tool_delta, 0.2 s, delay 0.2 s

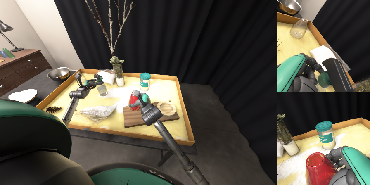R -24 425 366, -64 65 42, 55 0 83, 68, tips 16 5 124, 21 87 126, 3 90 125, -12 88 122, -28 85 109. L -309 441 579, 61 31 73, 79 -16 -59, 44, tips 15 -5 124, 15 -85 125, 6 -44 75, -10 -40 67, -21 -39 60. Base. Head 20 44. Camera 592, 0 70 72, 100 0 0

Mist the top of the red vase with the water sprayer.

R500500500500500500485t500523498i499487499m501492499r500496500l500500500 L507501498500500500483t500491500i501509500m500500498r500500497l500500498 B500500500
